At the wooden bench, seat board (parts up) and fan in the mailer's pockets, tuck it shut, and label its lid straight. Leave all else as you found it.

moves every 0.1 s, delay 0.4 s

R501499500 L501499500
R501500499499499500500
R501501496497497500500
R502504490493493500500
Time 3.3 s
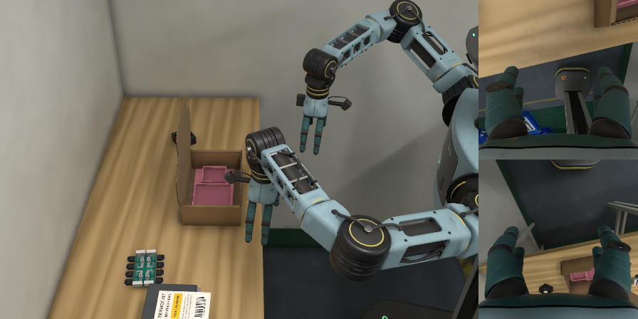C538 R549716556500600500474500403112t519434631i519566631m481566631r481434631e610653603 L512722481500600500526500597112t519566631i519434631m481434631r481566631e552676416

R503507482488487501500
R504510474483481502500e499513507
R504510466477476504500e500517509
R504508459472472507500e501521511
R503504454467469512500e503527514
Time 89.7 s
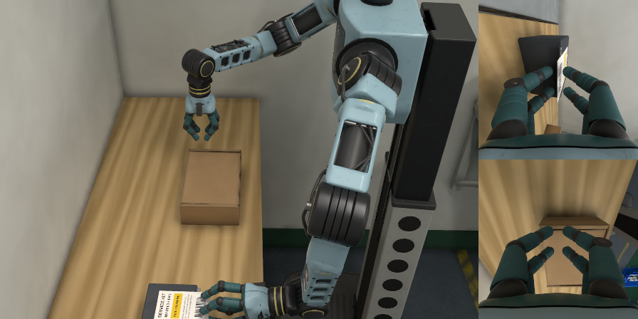C538 R471722568500600500600500498012t519486631i519514631m481514631r481485631e530672616 L481737429402521505480402501012t519513631i519485632m481487631r481516631e539650412

Lt500499500i500505500r500494500
Lt500497498i500505498m500506497r500495498
Lt500492496i500511494m500513493r500489494
Lt500487493i500517490m500520489r500483490
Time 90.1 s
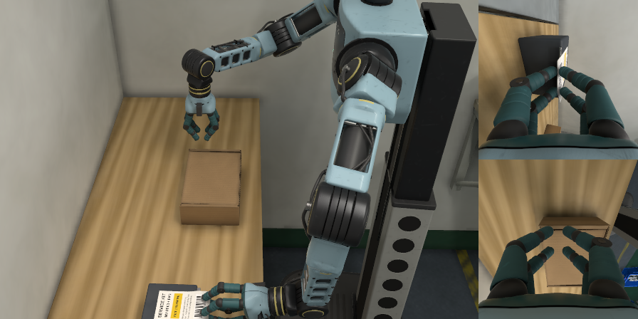C538 R471722568500600500600500498012t519486631i519514631m481514631r481485631e530672616 L481737429402521505480402501000t519508631i519492631m481493632r481510631e539650412

Lt500487493i500517490m500520489r500482490
Lr500483491
Lt500488494
hold
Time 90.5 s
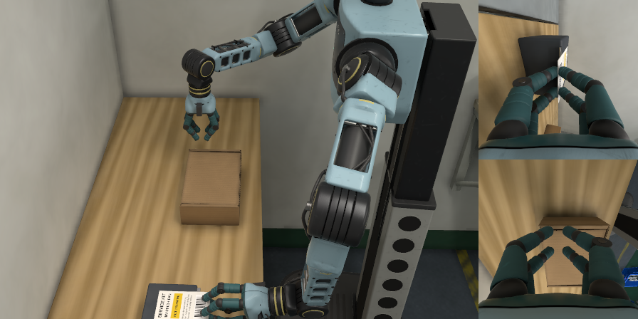C538 R471722568500600500600500498012t519486631i519514631m481514631r481485631e530672616 L481737429402520505480402501000t519507631i519494631m481495631r481508631e539650412

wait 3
L502498501
L502497501
L503493501
L504488501
L506481501
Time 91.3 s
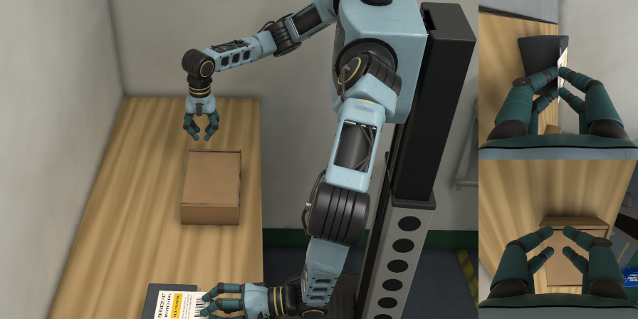C538 R471722568500600500600500498012t519486631i519514631m481514631r481485631e530672616 L481737429402520505480402501000t519506630i519495631m481495631r481507631e539650412

L508474501
L507469505
L506468512
L505469524
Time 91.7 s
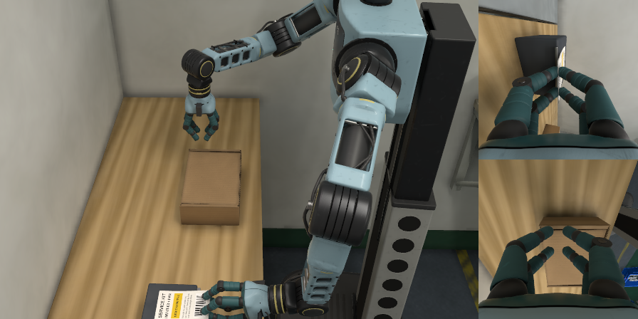C538 R471722567500600500600500498012t519486631i519514631m481514631r481485631e530672617 L481734429402521505479402501000t519506630i519495630m481496631r481507631e540649411

L505473538
L505477552500500501500
L504481563
L504484571
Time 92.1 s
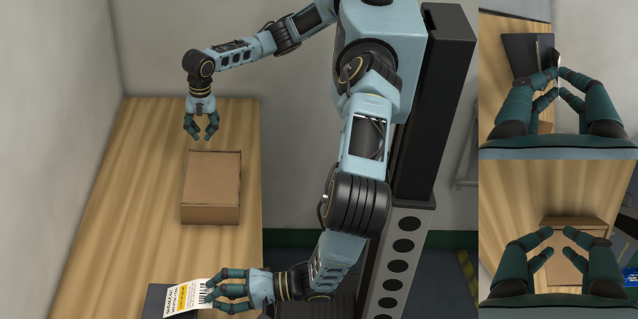C538 R471722568500600500600500498012t519486631i519514631m481514631r481485631e530672616 L483726430402521505479402501000t519506630i519495630m481496631r481507631e544641408

L503485574e475527514
L504486575500500500500e472532518
L504488575
L504491575
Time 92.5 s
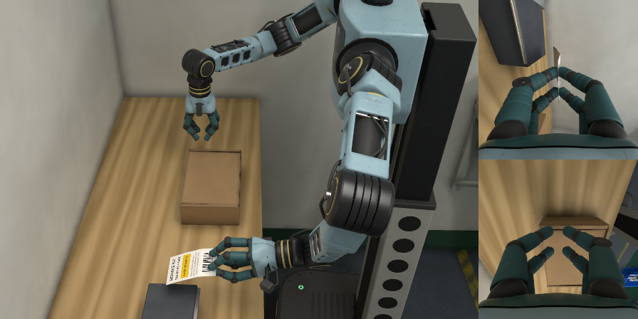C538 R471722568500600500600500498012t519486631i519514631m481514631r481485631e530672616 L485718447402521504479402501000t519506630i519495630m481496631r481507631e545639407

L504495575500500500500
L504499576
L504504576500499500500e473550554
L504508576e477548560
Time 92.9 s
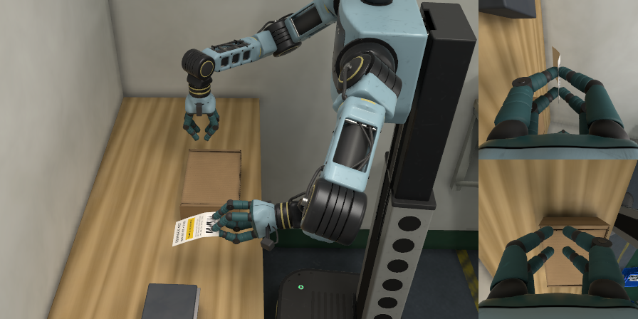C538 R471722568500600500600500498012t519486631i519514631m481514631r481485631e530672616 L486714468402521504479402501000t519506630i519495630m481496631r481507631e537649412

L504511576e482544564
L504512575e489539566
L504512574e494533567
L504511570
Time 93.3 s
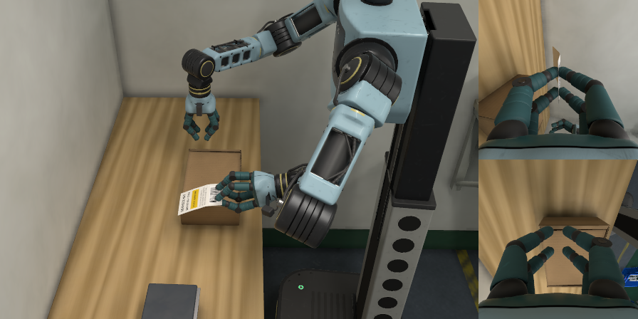C538 R471722568500600500600500498012t519486631i519514631m481514631r481485631e530672616 L487714493402521503479402501000t519506630i519495630m481496631r481507631e528665426

L504510563500500499500
L504508550
L503506537
L502504522
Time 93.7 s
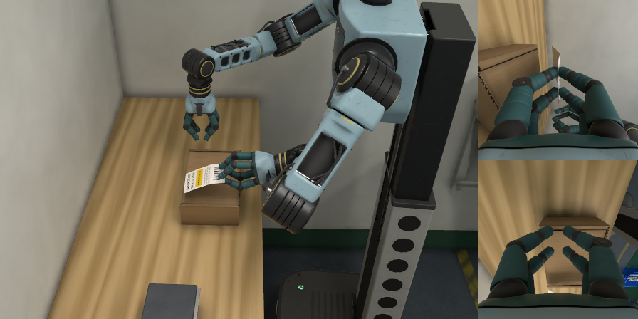C538 R471722568500600500600500498012t519486631i519514631m481514631r481485631e530672616 L488718520402520502480402501000t519506630i519495630m481496631r481507631e523679448

hold
hold
hold
hold
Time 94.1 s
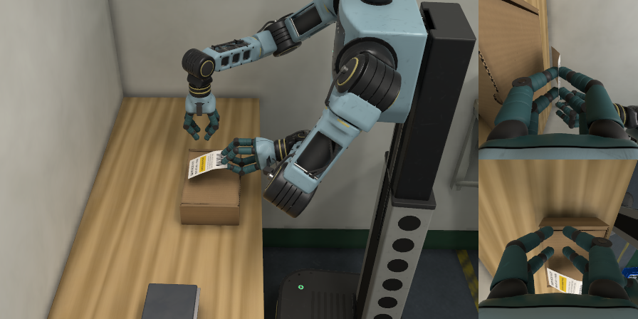C538 R471722568500600500600500498012t519486631i519514631m481514631r481485631e530672616 L489721537402521501479402501000t519506630i519495630m481496631r481507631e525685465

hold
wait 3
R499499493t500498500i500502500m500502499r500498500 L501503499
R496500484 L501507498501500498500
R492500468m500502500 L502512498501500494500
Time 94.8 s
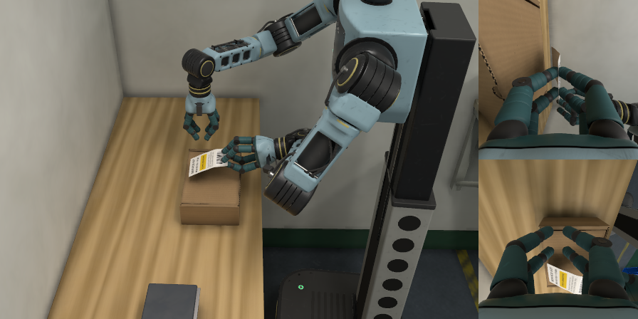C538 R471722568500600500600500498012t519486631i519514631m481514631r481485631e530672616 L489721538402521502479402501000t519506630i519495630m481496631r481507631e525686467

R488500455 L502515498501500490500
R487501448 L503515499500500485500
R487502448500500500500 L503513499500500481500
R490504457 L503511499500500478500
R494505468 L503510500500500477500
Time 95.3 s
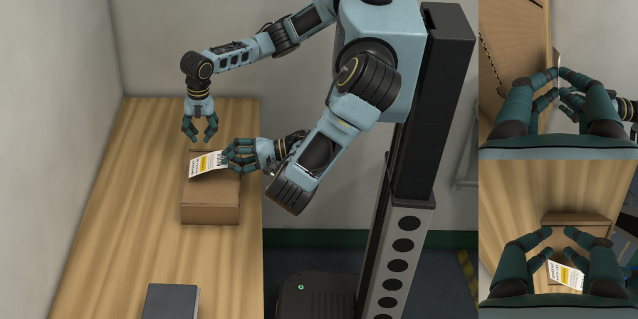C538 R469722564500600500600500498016t519484631i519516631m481516631r481484631e528672613 L489723538403523502477403501000t519506630i519495630m481496631r481507631e526686467

R498507478 L503508501500500479500
R500507485 L502506501500500482500
R501508489 L501504501500500487500
R501509490 L501503500500500492500
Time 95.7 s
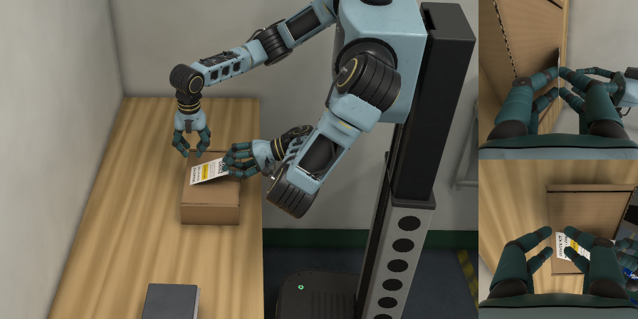C538 R465723548501600500600499498016t519484631i519516631m481517631r481483631e521670599 L490728537409541502459409501000t519506630i519495630m481496631r481507631e526686464

R501511491
R501513492 L501500500t500489495i500516492m500519489r500482490
R501515495 L501500500500500499500
R501517497
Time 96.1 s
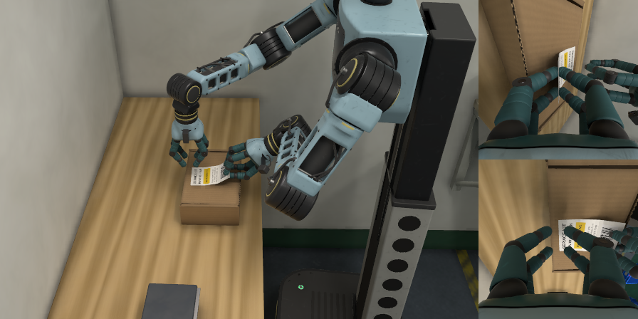C538 R464725542501600500600499498016t519484631i519516631m481517631r481483631e520669593 L491731538419558501442419501000t519506630i519495630m481496631r481507631e526685462

R501516499
R501515500 L501499500
R501511500
R502507500
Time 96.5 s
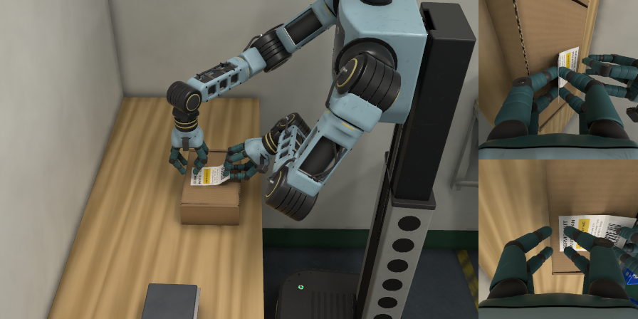C538 R464730539501600500600499498016t519484631i519516631m481517631r481483631e520669590 L491732538422563502437422501000t519506630i519495630m481496631r481507631e525685462

R501507500
Ri500502501
hold
hold
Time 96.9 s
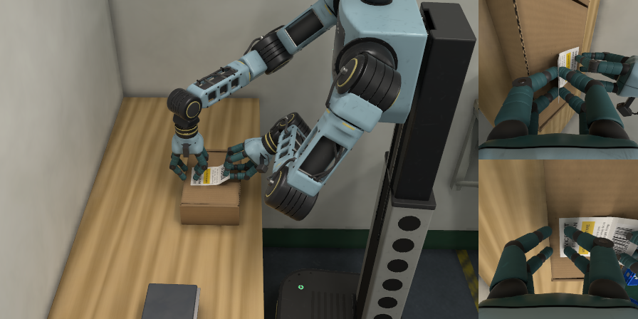C538 R464734538501600500600499498016t519484631i519516631m481517631r481483631e521670588 L491732538422563501437422501000t519506630i519495631m481496631r481507631e525685462

R500500500500500500500i500503502
hold
Rm500502502
hold
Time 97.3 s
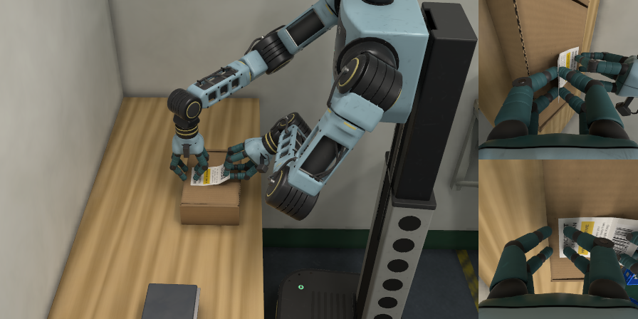C538 R464734538501600500600499498015t519484631i519515630m481516630r481483631e521670588 L491732538422563501437422501000t519506630i519495631m481496631r481507631e525685462

hold
Ri500502501
R501499500
Lt500490495i500515492m500518489r500483490
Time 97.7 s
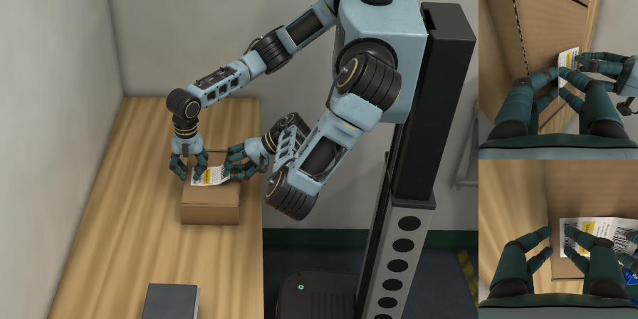C538 R463734538501600500600499498017t519484631i519517631m481517631r481483631e521670588 L491732538422563501437422501000t519506630i519495631m481496631r481507631e525685462

Lt500491495i500514492m500517489r500484490
Rm500499500
R502501500t500498500i500503500m500502499r500498500 Lt500495497i500508495m500510494r500491494
R502505500 Lt500501500i500499500m500499500r500501500
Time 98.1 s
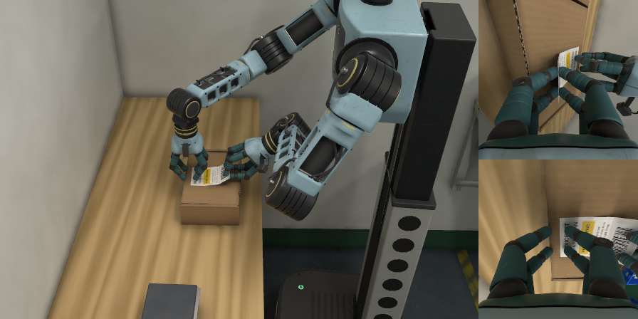C538 R463734538501600500600499498017t519484631i519517632m481517632r481483631e521670588 L491732538422563501437422501000t519506630i519495631m481496631r481507631e525685462

R502508501500501501500i500504500 Lt500504501i500495501m500495501r500504501
Lt500506501i500494501m500493501r500506501
Lt500509500i500490500m500488500r500510500
Lt500507500m500488500r500507500
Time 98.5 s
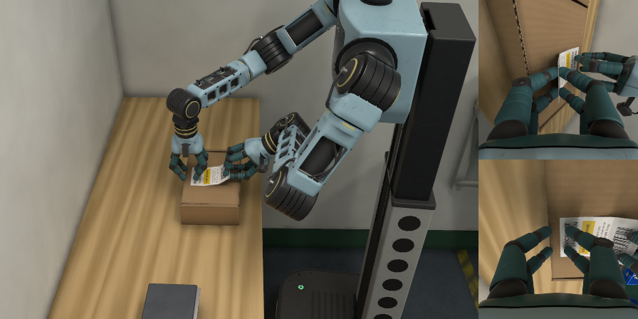C538 R463734538501600500600499498018t519483631i519518632m481517632r481483631e521670588 L491732538422563501437422501000t519507630i519495630m481496630r481507630e525685462

Ri500506502m500503502 Li500494500m500490500
hold
Rm500503502 Lr500500501
Ri500506503 Lm500499500
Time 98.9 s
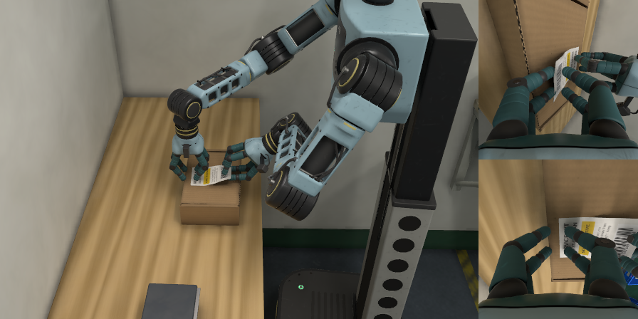C538 R464735538501600500600499498019t519482631i519517630m481517630r481481631e521670588 L491732538422563501437422501008t519513631i519489631m481489631r481513631e525685462

R501507500 L502499500500500498500i500501500
Rm500503502 L502499500500500495500m500501500
L502499500500500491500t500499501m500502500r500499500
Ri500507503m500504502 L502499501500501487500
